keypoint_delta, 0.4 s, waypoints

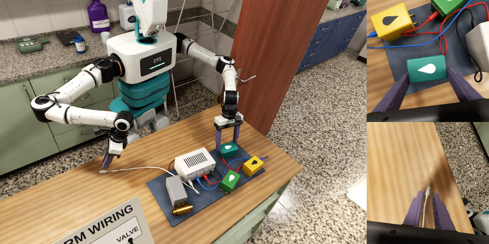R -270 851 625, -38 92 -8, -19 0 98, 23. L 279 864 774, 9 97 -22, -92 0 -39, 85. Base. Camera 919, 5 68 73, 100 -8 0

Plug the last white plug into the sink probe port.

R500500500 L499503507501500506493500493 B500500500
